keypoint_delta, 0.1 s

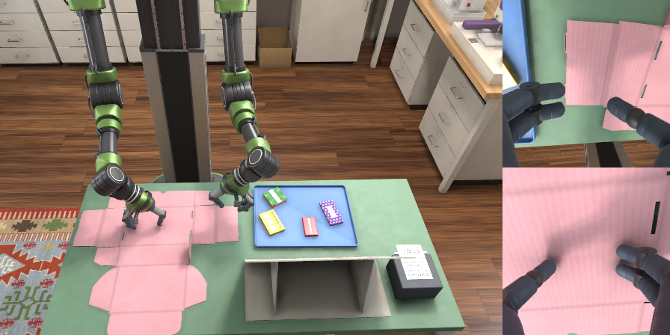R -341 1105 755, 0 100 -1, -100 0 -4, 66, tips 0 -43 142, 12 41 143, -12 41 143. L -57 1040 774, -14 99 -2, -99 -14 -4, 42, tips 0 30 129, 12 -29 131, -12 -29 131. Base. Camera 1971, 1 74 68, 100 -1 0

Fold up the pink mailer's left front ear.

R500512502489502501498498502t500502501i500501500m500500501 L468492536500501500500501500t500500500i500500500m500500500 B500500500
